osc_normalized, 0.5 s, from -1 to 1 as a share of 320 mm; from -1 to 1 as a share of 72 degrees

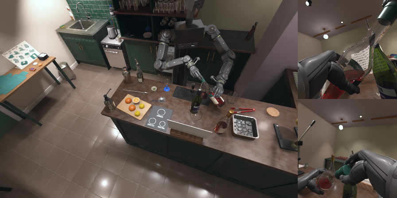R 597 26 316, 58 56 -60, 80 -27 53, 26, tips 13 19 104, 20 57 106, 5 58 106, -9 36 47, -18 35 43. L 701 120 206, 55 -60 -59, -73 0 -68, 70, tips 13 5 104, 17 -83 106, 4 -74 107, -12 -74 103, -23 -79 90. Base. Camera 1430 -316 1141, -61 -8 -79, 0 99 -10

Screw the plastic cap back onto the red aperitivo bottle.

[0.000, 0.000, 0.000, 0.000, 0.000, 0.000, 0.13, -0.002, -0.035, 0.002, 0.000, 0.033, 0.002, 0.000, 0.028, 0.003, 0.000, 0.000, 0.000, 0.000, 0.000, 0.000, 0.000, 0.000, 0.000, 0.000, 0.000, 0.000, -0.37, 0.000, 0.000, 0.000, 0.000, 0.000, 0.000, 0.000, 0.000, 0.000, 0.000, 0.000, 0.000, 0.000, 0.000, 0.000, 0.000, 0.000, 0.000]
